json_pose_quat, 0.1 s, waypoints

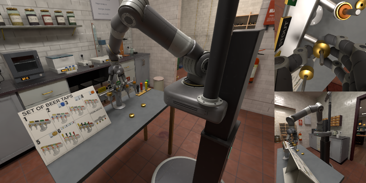R 576 142 1016, 0 0 -100, -87 -49 0, 36, tips 0 -28 176, 30 17 176, 0 31 179, -30 18 176. Base. Camera -190 668 1392, 66 -62 -42, -70 -71 -6
{"arm": {"position": [0.576, 0.142, 1.016], "rotation": [0.001, -0.863, 0.505, -0.001], "gripper": 0.036, "thumb": [0.000, -0.028, 0.176], "index": [0.030, 0.017, 0.176], "middle": [0.000, 0.031, 0.179], "ring": [-0.030, 0.018, 0.176]}, "base": [0.000, 0.000, 0.000]}

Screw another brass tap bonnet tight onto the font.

{"arm": {"position": [0.574, 0.141, 1.016], "rotation": [0.001, -0.725, 0.689, -0.002], "gripper": 0.021, "thumb": [0.000, -0.019, 0.172], "middle": [0.000, 0.018, 0.176]}}
